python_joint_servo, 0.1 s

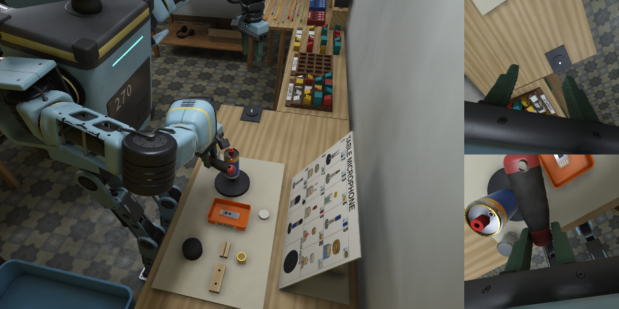R joints 104 23 -110 119 -101 70 -62, 340 -50 181, 5 5 -100, -33 -94 -6, 26. L joints 128 62 -105 116 -76 92 -77, 396 308 369, 1 0 -100, -78 63 -1, 60. Torso joints 501. Base. Camera 582 -687 889, -18 68 -71, 97 24 -2
right.servo_j([1.808, 0.393, -1.918, 2.076, -1.764, 1.221, -1.082])
right.gripper.move(0.026)
left.servo_j([2.230, 1.089, -1.831, 2.027, -1.328, 1.605, -1.339])
left.gripper.move(0.060)
torso.move(0.501)
base.move(0.000, 0.000, 0.000)

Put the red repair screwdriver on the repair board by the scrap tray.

right.servo_j([1.754, 0.465, -1.933, 2.125, -1.819, 1.245, -0.709])
right.gripper.move(0.000)
left.servo_j([2.229, 1.090, -1.831, 2.026, -1.328, 1.605, -1.340])
